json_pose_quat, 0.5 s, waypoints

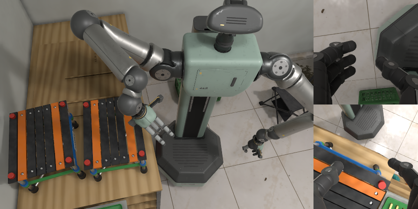R 301 -279 1192, -24 27 -93, 76 65 -1, 70, tips 0 -45 145, 23 103 129, 0 42 147, -23 102 129. L 154 355 534, 0 0 -100, 0 -100 0, 30, tips 0 25 145, 23 -23 146, 0 -23 146, -23 -23 146. Base. Camera 769 -253 2050, -54 -1 -84, -1 100 0
{"right": {"position": [0.301, -0.279, 1.192], "rotation": [0.170, -0.412, -0.892, -0.073], "gripper": 0.070, "thumb": [0.000, -0.045, 0.145], "index": [0.023, 0.103, 0.129], "middle": [0.000, 0.042, 0.147], "ring": [-0.023, 0.102, 0.129]}, "left": {"position": [0.154, 0.355, 0.534], "rotation": [0.001, 1.000, 0.000, 0.002], "gripper": 0.030, "thumb": [0.000, 0.025, 0.145], "index": [0.023, -0.023, 0.146], "middle": [0.000, -0.023, 0.146], "ring": [-0.023, -0.023, 0.146]}, "base": [0.000, 0.000, 0.000]}

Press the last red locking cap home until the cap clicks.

{"right": {"position": [0.275, -0.273, 1.198], "rotation": [0.174, -0.412, -0.891, -0.071], "middle": [0.000, 0.043, 0.147], "ring": [-0.023, 0.103, 0.128]}, "left": {"rotation": [0.000, 1.000, 0.000, 0.000], "thumb": [0.000, 0.024, 0.144]}}
